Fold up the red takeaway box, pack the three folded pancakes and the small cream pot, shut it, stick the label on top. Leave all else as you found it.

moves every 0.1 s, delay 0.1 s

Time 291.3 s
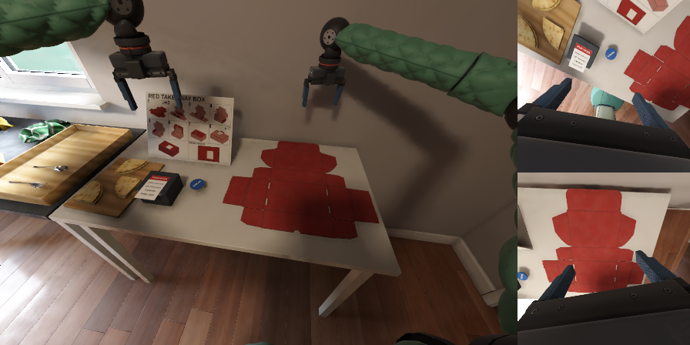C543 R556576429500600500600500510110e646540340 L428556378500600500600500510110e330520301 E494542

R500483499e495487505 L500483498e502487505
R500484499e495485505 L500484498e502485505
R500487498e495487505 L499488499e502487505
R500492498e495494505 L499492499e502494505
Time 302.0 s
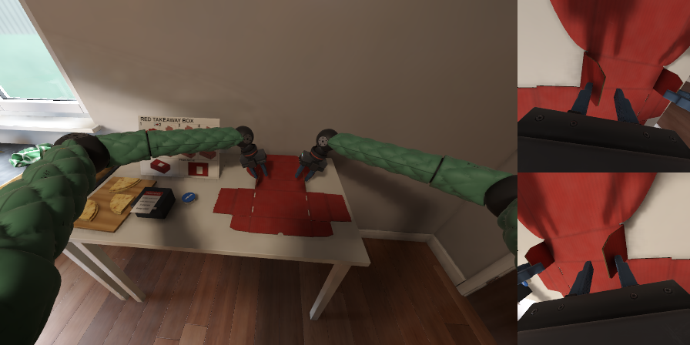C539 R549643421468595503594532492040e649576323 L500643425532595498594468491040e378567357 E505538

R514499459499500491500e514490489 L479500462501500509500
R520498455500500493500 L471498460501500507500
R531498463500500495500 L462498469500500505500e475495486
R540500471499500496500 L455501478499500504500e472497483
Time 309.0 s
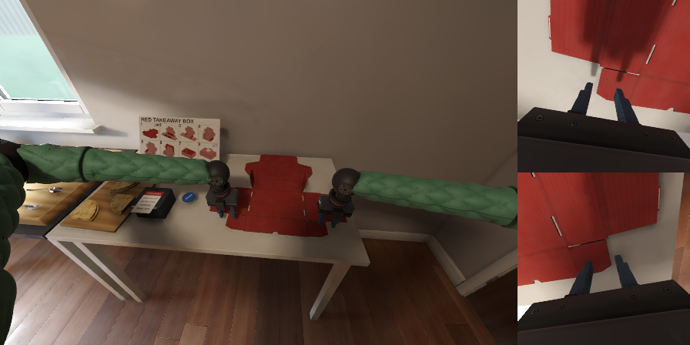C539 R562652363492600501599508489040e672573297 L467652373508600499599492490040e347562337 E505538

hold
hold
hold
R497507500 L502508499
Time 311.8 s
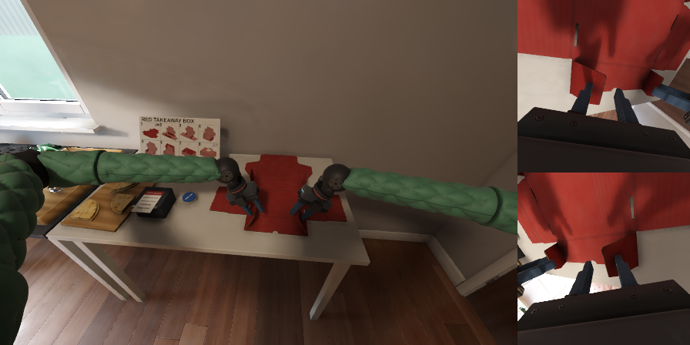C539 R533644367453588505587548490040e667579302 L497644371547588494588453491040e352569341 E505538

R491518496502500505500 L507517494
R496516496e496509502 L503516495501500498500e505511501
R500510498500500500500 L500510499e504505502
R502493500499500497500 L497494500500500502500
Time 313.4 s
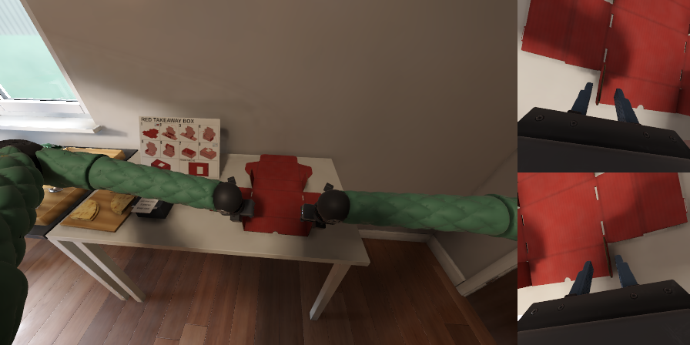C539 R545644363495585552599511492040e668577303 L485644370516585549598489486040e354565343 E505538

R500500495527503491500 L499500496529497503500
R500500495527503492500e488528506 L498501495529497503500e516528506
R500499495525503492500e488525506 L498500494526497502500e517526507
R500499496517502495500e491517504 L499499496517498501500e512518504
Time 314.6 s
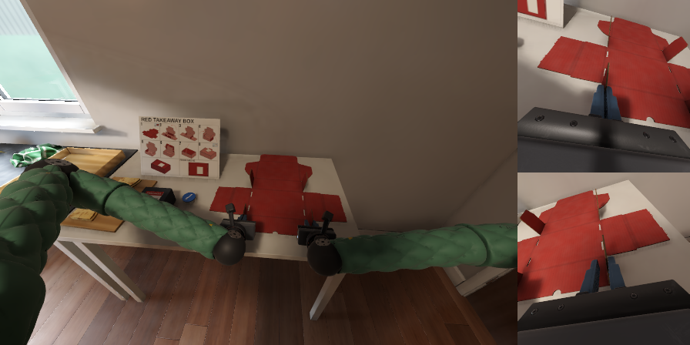C539 R545645361509550586599501489006e662592304 L484645368510550586599500489002e361581346 E505538

hold
R500499499
R501499498 L500499498
R502499498 L501499497500499501500
R502499498 L501499497
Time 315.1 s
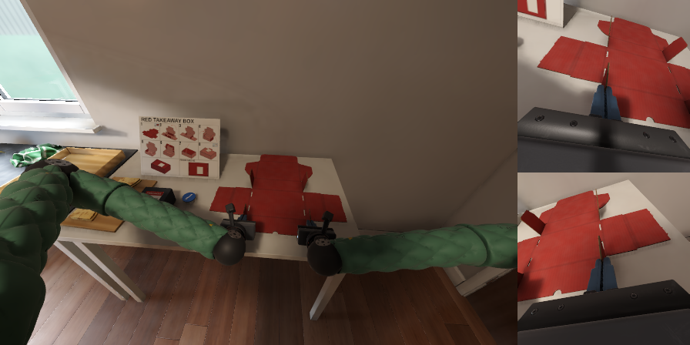C539 R545645361509550586599501489002e662592304 L484645367510550586599499489002e361581346 E505538

R501499499499500499500 L500499499
R501496502493500500500 L500496503494500501500
R501493506486500500500 L500493506486500502500e495482501
R501491510479500501500 L500491511479500503500e494472502
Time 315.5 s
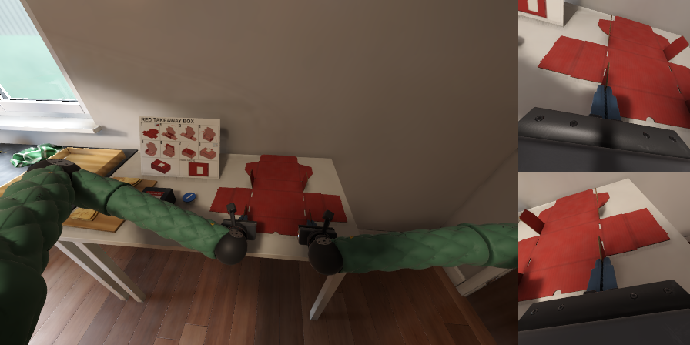C539 R546644361509553584599501489002e663590304 L485644368509553584599500490002e362580346 E505538

R501490513474500502500 L500490514474500503500e495468502
R502491515471500502500 L500491515472500503500e498468503
R502493516470500502500 L500493516471500504500e502472505
R502495517469500503500 L500495517469500504500e507476507
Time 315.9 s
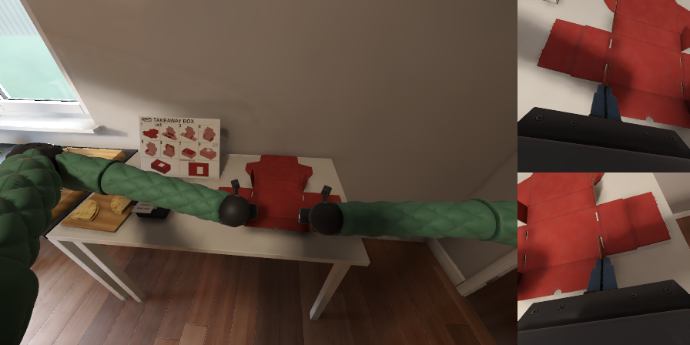C539 R546641367506579561599500489002e664579307 L485641373507579560599499490002e360568347 E505538

R502497518469500503500 L501498518469500504500
R502500517470500502500e487489519 L501500518471500504500
R502502518471499502500 L501503518472500504500
R502505517472499502500 L500506517472500503500
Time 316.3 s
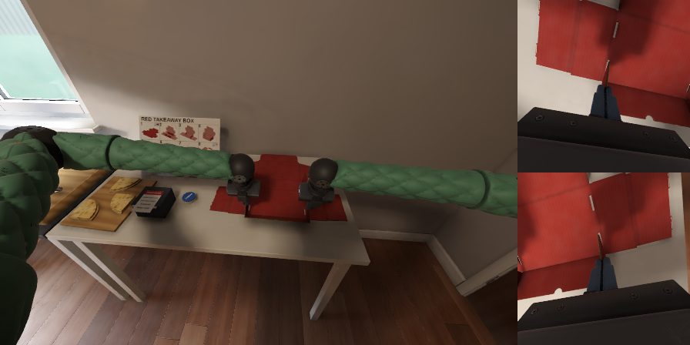C539 R547639375502598520599500489002e660571314 L486639381502598520599500490002e363559350 E505538

R502507516473500502500 L500508516473500503500
R502509514475500502500 L501510515475501503500
R501511513477499502500 L501512513477501503500
R501511510481499502500e476511520 L500512510481500502500e527516512
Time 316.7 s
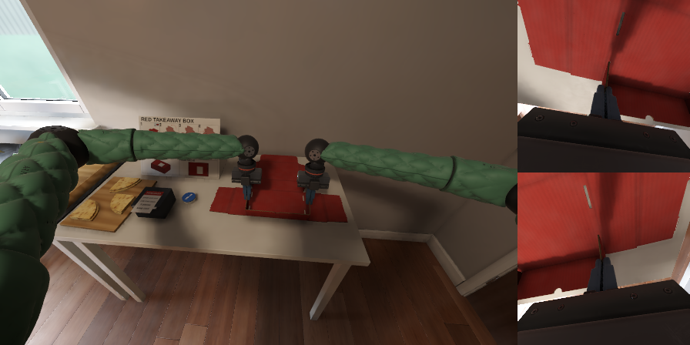C539 R548641381497597477599500489002e652573322 L487640388498597476599500490002e372562355 E505538

R501510507486500501500 L500511507486500501500e523513510
R500507503493500500500 L500508503493501501500
hold
hold
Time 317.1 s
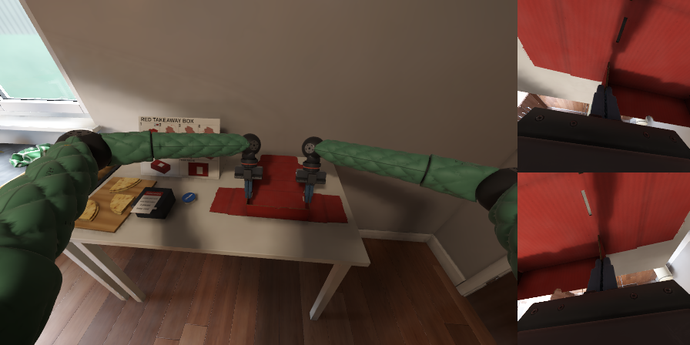C539 R548644385495588453599500489002e645576327 L487644391496588453599500490002e380567358 E505538

R500503498502500500500
L499505498
L499505498501500500540
L499505498502500500540
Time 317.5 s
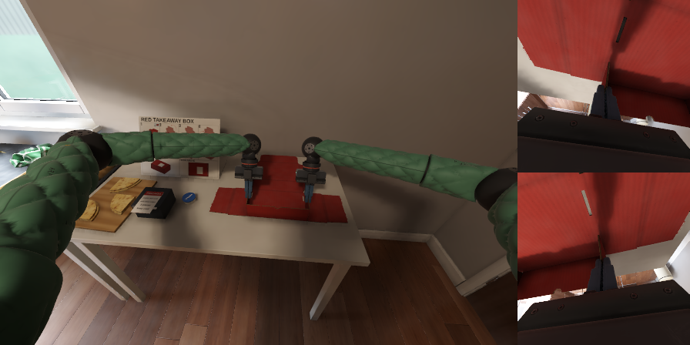C539 R548644385495589454599500489002e645576328 L487644392495588454599500490002e380567359 E505538

L499504498502501500540
L499501498502501500540
L500498499501500500536
hold
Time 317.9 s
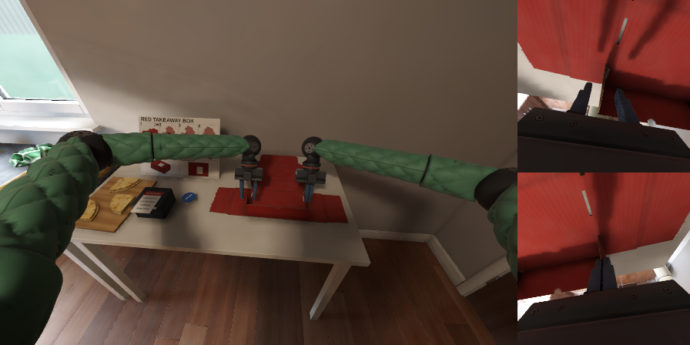C539 R548644385495588453599500489002e645576327 L487645391495589454599500489045e380567358 E505538

hold
hold
L500496501502502499500
L500484506509513495500
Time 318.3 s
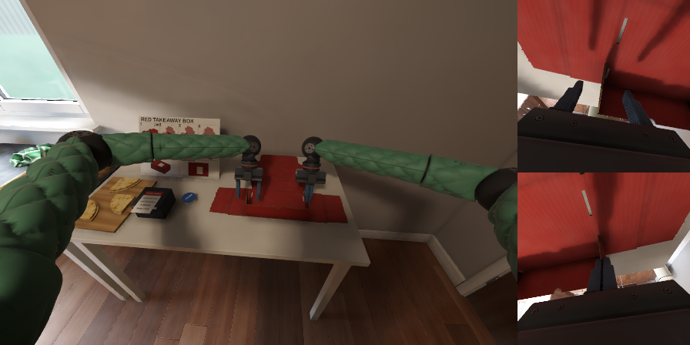C539 R548644385495589454599500489002e645576327 L487645391495589455599500490072e380567358 E505538

L501472509517524492500
L501475508519533492500e497481500
L500485506517540495500
L499492504516543497500
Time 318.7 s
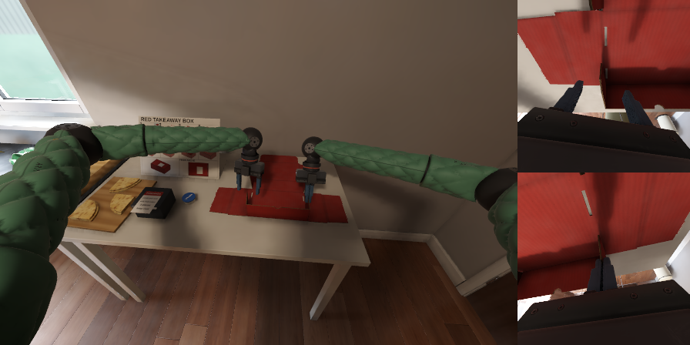C539 R548644385495589454599500489002e645576327 L487637394493597476590496457072e377560357 E505538

L500494504516544498500e495491498
Re496506502 L499495503516544498500e493491496
L500494503516546498500e488493494
L499495502516545499500e483496491
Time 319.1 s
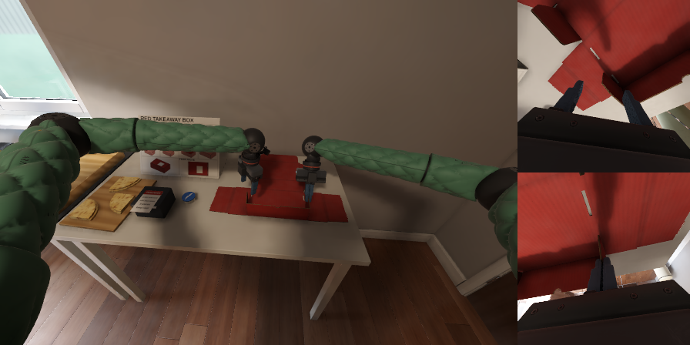C539 R548643385495588453599500489002e645576327 L487633397491599507544510411072e374554356 E505538

L499496502515542499500e481500490
L500501501509526499500e488503494
L500509499503508499500
L500512499
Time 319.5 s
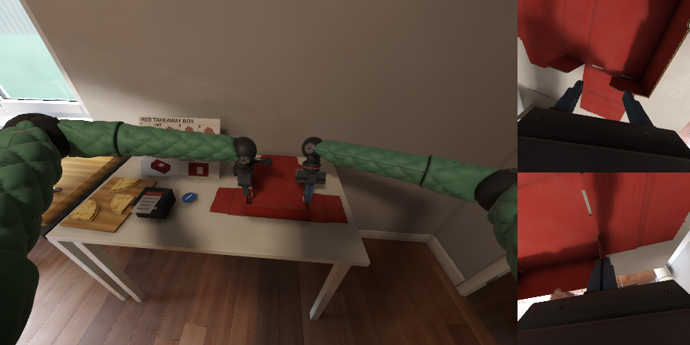C539 R548644385495589454599500489002e645576327 L487633398503596529490529405072e366553352 E505538

L500509500
L500506499
hold
L500505499
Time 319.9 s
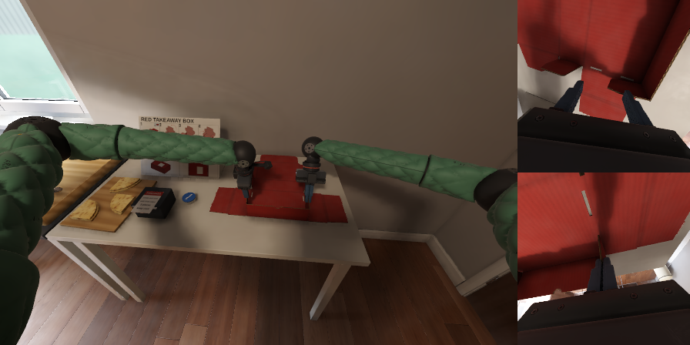C539 R548644385495588453599500489002e645576328 L487636398504596528489529405071e366555352 E505538

hold
R500503498502500500538 L500505499501500500500
hold
hold
hold
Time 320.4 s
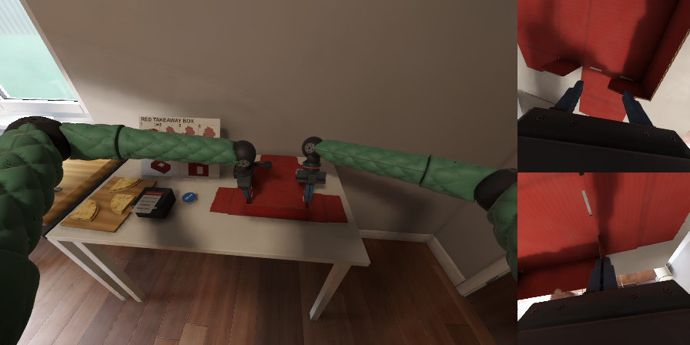C539 R548644385495588454599500489012e645576328 L487636398504596528489528405071e366555352 E505538

hold
hold
R500498502500500500500
R502498520497500500500
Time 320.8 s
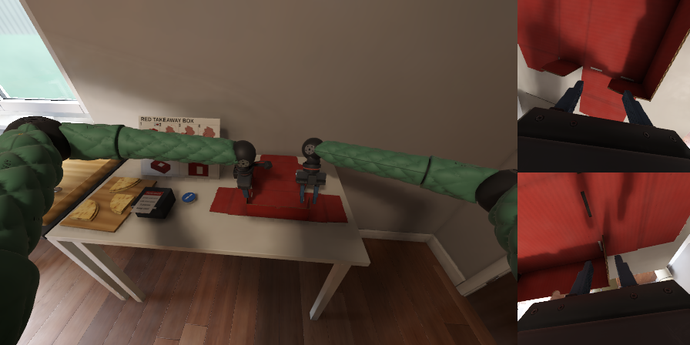C539 R548645385495589455599500489040e645576327 L487636398503596528489529405071e366555351 E505538

R504498540495500500500e471500523
R504498548494500500500
R505497548493500500500
R505498545494500501500
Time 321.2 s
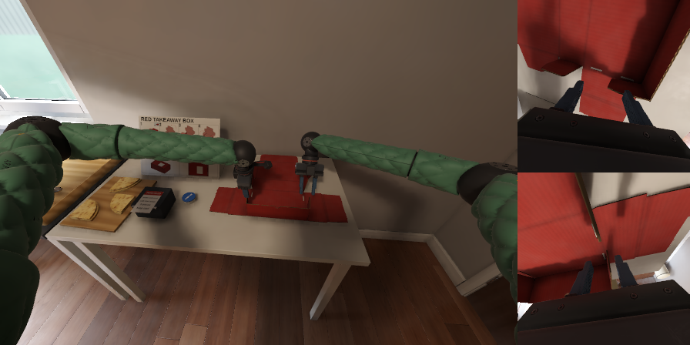C539 R550644400494586449599500489040e636576334 L487636398504596528489529405071e366555351 E505538

R504499544495500501500
R504500541494500500500e449496528
R503501536495500500500e448489528
R502499523498500500500
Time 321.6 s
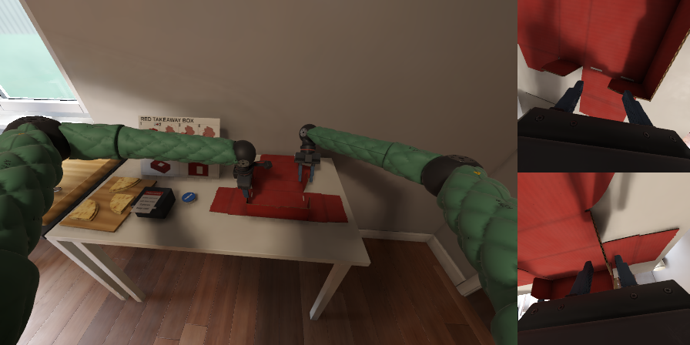C539 R552644419493580440599500489040e620576344 L487636398504596528489529405071e366555351 E505538

R501499507
hold
hold
hold
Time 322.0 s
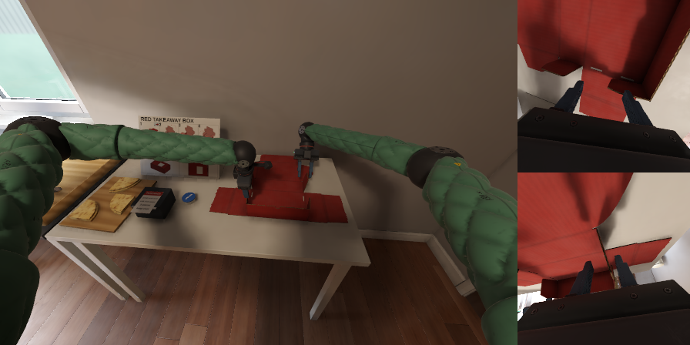C539 R553645425493579439599500489040e614573347 L487636398504596528489529405071e366555351 E505538

hold
R500499499500500500460
hold
hold
hold
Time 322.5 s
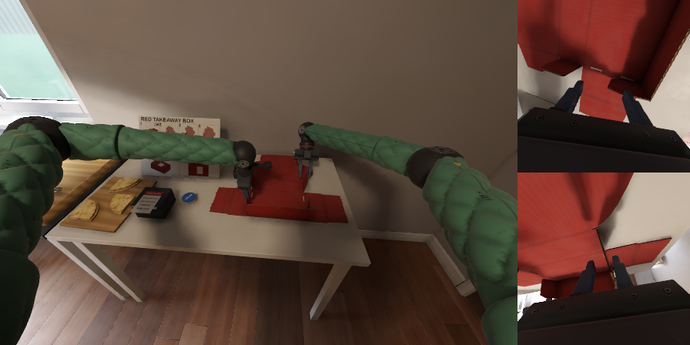C539 R553645425493579439599500489021e614573347 L487636398504596528489529405071e366555351 E505538

hold
hold
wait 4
R500497498504500499500
R500494495510500499500
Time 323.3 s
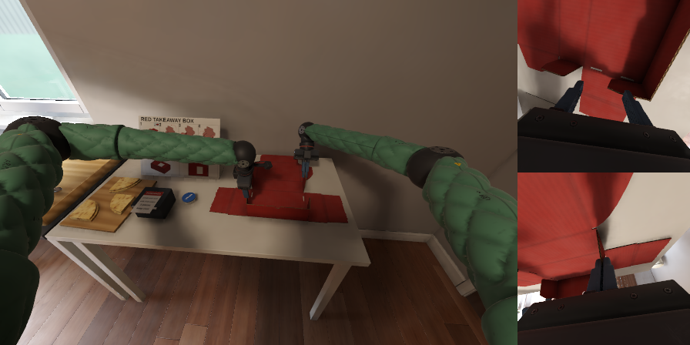C539 R553645425493579439599500489002e614573347 L487636398504596528489529405071e366555351 E505538

R500491491517500498500
R500489487523500498500
R499489484528500498500e541485478
R499490482529500498500e540484476
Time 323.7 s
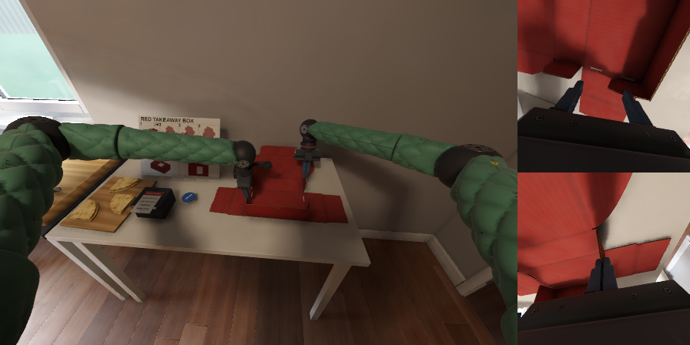C539 R552642421497593464599499489002e627568341 L487636398504596528489529405071e366555351 E505538

R498493481530499497500
R498496481530499497500
R498498481530499497500
R498500481528499497500
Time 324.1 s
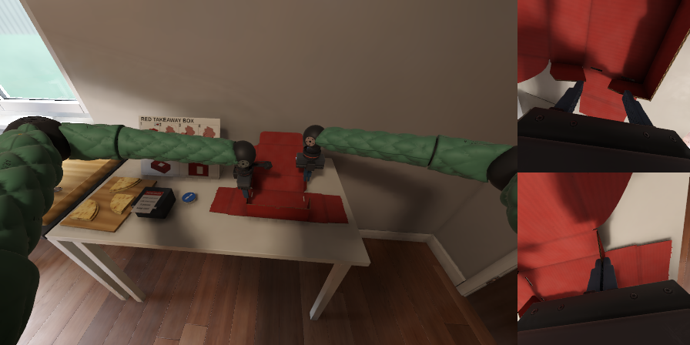C539 R551639413502600509599499488002e644561330 L487636398503596528489529405071e366555351 E505538

R498503482527499498500e518504483
R498505482527499498500e514510485
R498505483527499497500e511517487
R498508484526500497500e508523489
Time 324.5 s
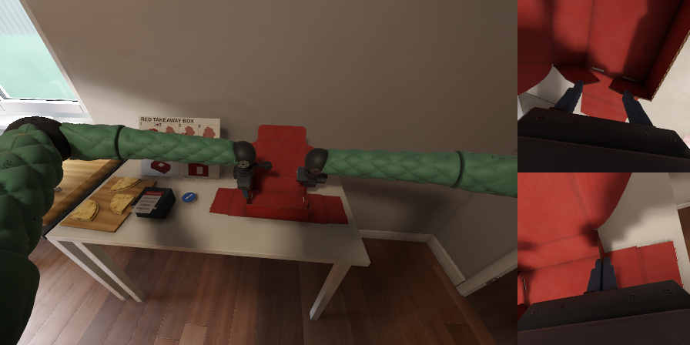C539 R551641406506588548599500489002e654562321 L487637398503596529489529405071e366555352 E505538

R498509486523500498500e505525491
R499509489519500498500e502523494
R499507493512499499500 L500505500496499500500
L500508501487499501500
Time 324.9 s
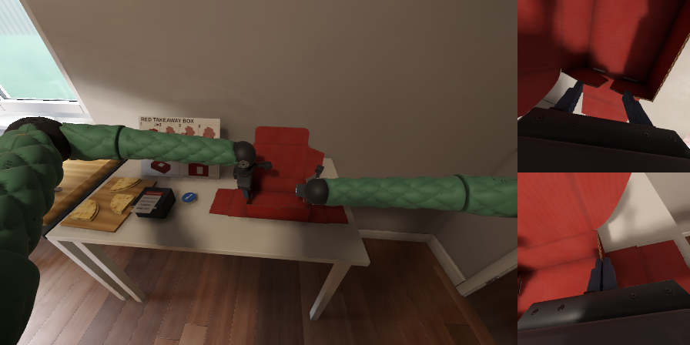C539 R550643401508567574599500489002e658571316 L487637398503596528489528405071e366555352 E505538

L500511502482499502500
L500511502482499502500
L500509501486500502500e516506509
hold
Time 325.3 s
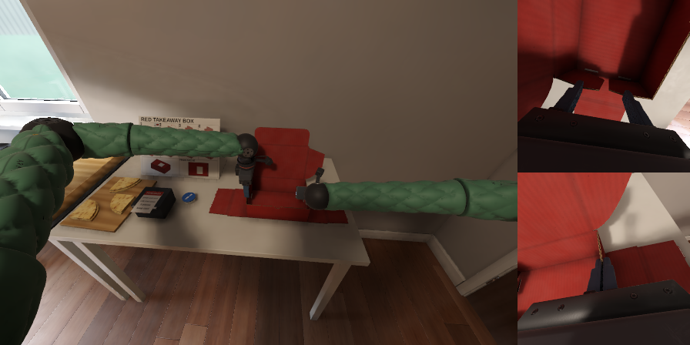C539 R550644401508565576599501489002e658573315 L487639400500600504489504401071e370557355 E505538

R500502500
L499510500
L499510500498499500500
hold
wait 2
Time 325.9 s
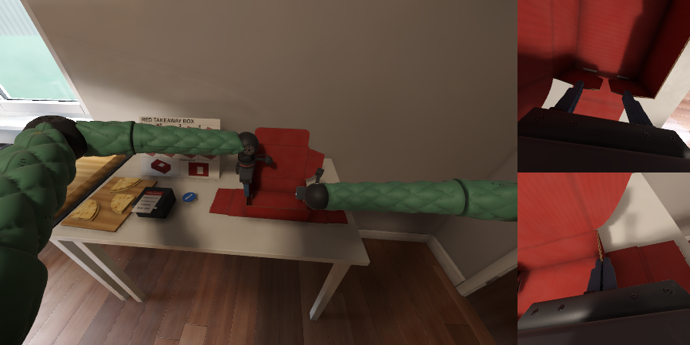C538 R550644401508564576599500489002e658573316 L487639401500600502489502401071e372556356 E505538

R500502500498500500510
R500502500498500500507
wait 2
R500491494
R498476481
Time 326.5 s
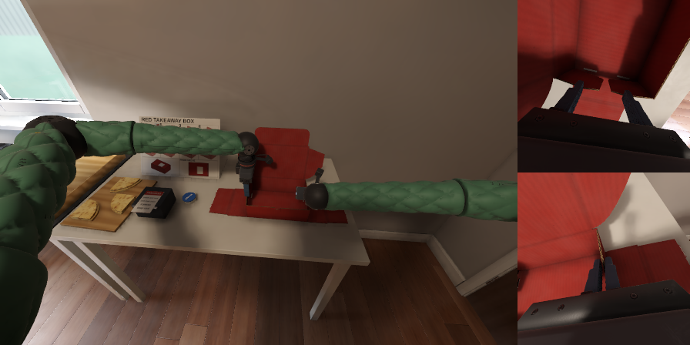C539 R550645401508565575599500490007e658573316 L487639400500600502489502401071e372556356 E505538

R504469474496500502500e513484488
R515474476489499507500e523478476
R526482482483498511500e530477465
R533489487479497514500e530479460
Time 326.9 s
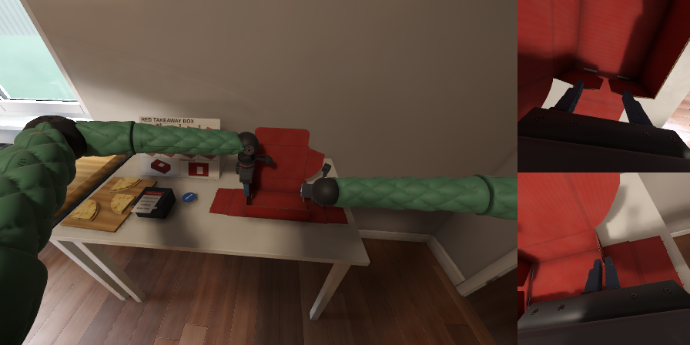C539 R552634392504571570599504490007e665567310 L487639400500600502489502401071e372556356 E505538

R536494491478496516500
R538498494478495517500
R540502495479494517500
R543506498480493516500
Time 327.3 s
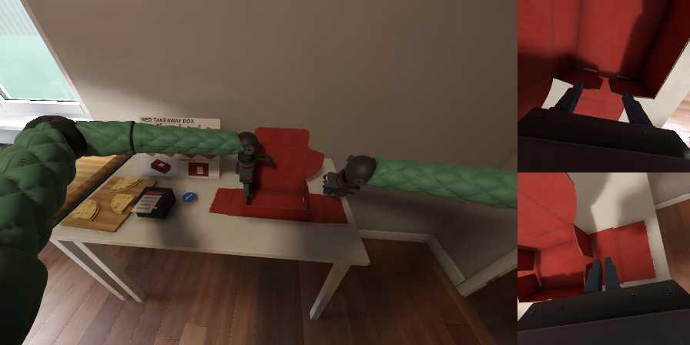C538 R567632388482588544597524491007e677559291 L487639401500600502489502401071e372556356 E505538

R544510500481493516500
R543512501482493517500
R534519500485493514500e501512496
R519532500491496509500e496513507
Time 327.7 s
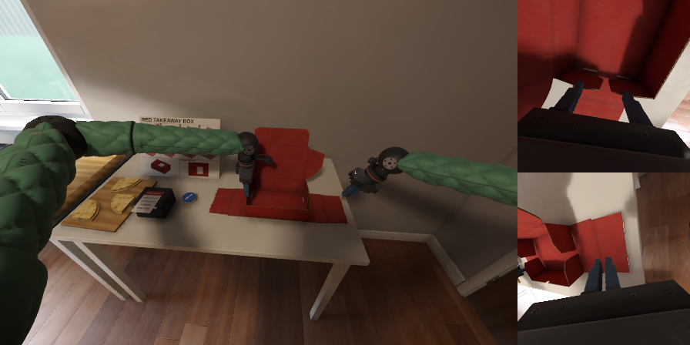C538 R587636387457589515589545491007e683561279 L487639401500600502489502401071e371556356 E505538

R500538501496498504500
R484533501
R474523502
R470513502
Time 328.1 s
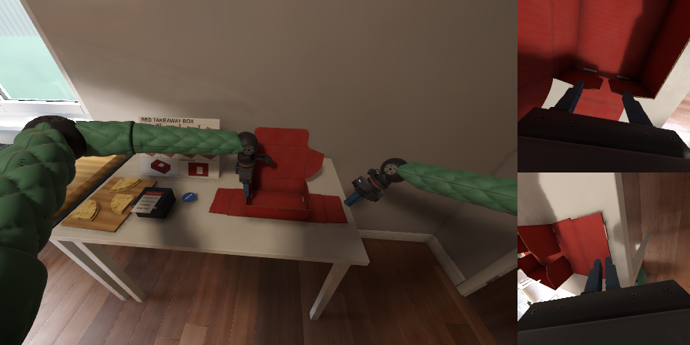C538 R589651388448586505585552491007e681567282 L487639401500600502489502401071e371556356 E505538

R471505502
R473502501e489503520
R478496501500500501500e492500515
R485487502500500504500e496502507
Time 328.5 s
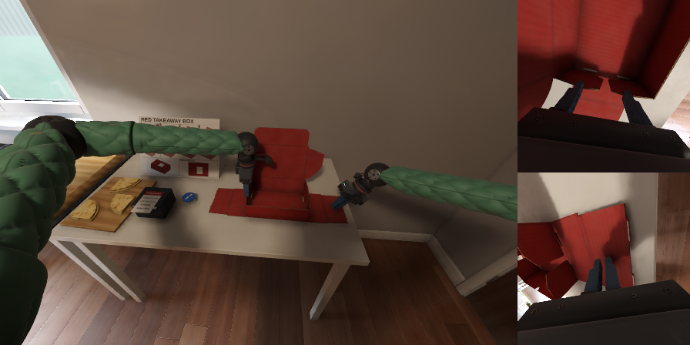C539 R577655389449586505585551491007e677569289 L487639401500600502489502401071e371556356 E505538

R489481501501500508500e500505499
R487478500501500513500e502507495
R484479501502500516500
R482480502502500516500
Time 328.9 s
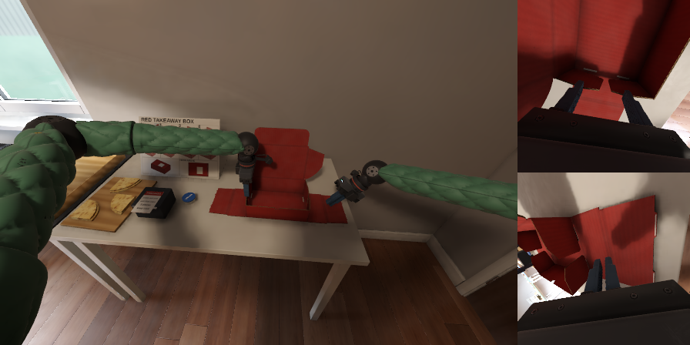C539 R570648389439579506579561492007e677570289 L487639401500600502489502401071e372556356 E505538

R485485501501500512500
R492492500501500506500
R497497500
R499498500
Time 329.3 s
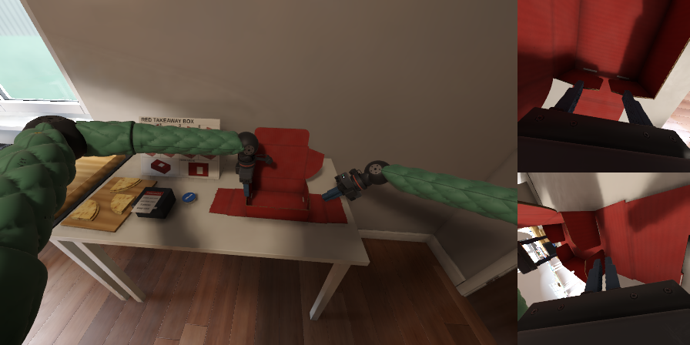C539 R565643390426567508567574493007e678574287 L487639401500600502489502401071e371556356 E505538

hold
R507499499499500494533
R520499498498500482500
R530498497497500474500e498470511
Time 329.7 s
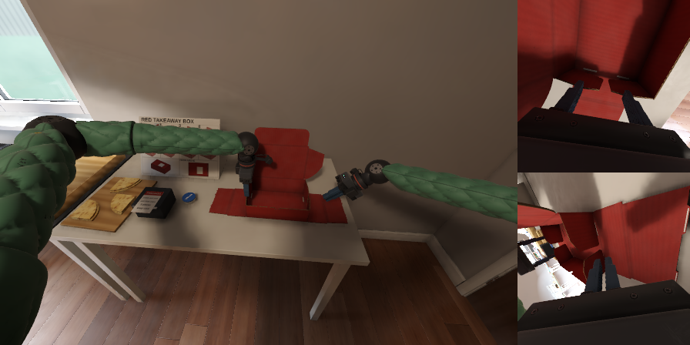C539 R568643390431572507572569492007e678573287 L487639401500600502489502401071e371556356 E505538

R532499496497500472500
R531501496497500471500
R528504496497500472500
R522511498497500475500
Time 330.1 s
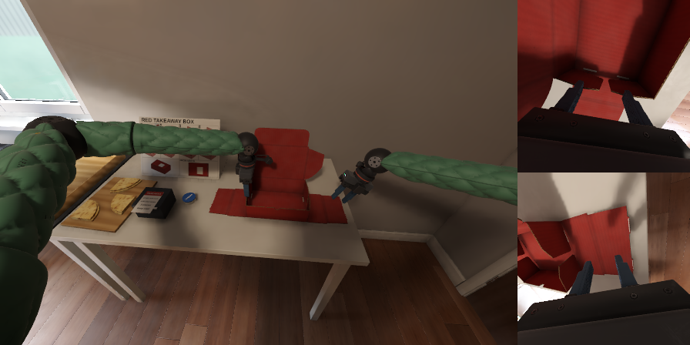C538 R581644389465594504593535490040e677561290 L487639401500600502489502401071e372556356 E505538

R513523498498500478500e485494526
R505523499499500485500
R501512499499500492500
hold
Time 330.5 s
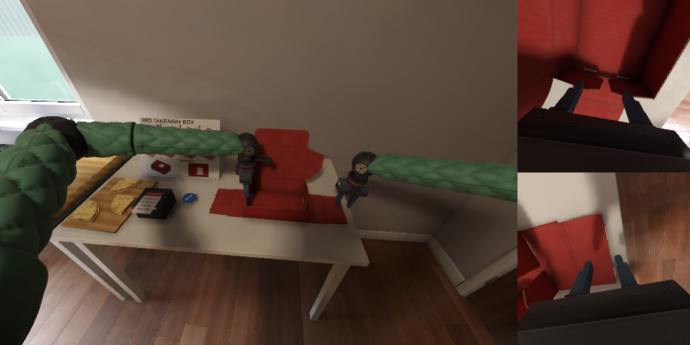C539 R587652388491600501599509489040e673559298 L487640400500600502489502401071e372556356 E505538

hold
hold
R499499499
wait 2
R498499499
hold
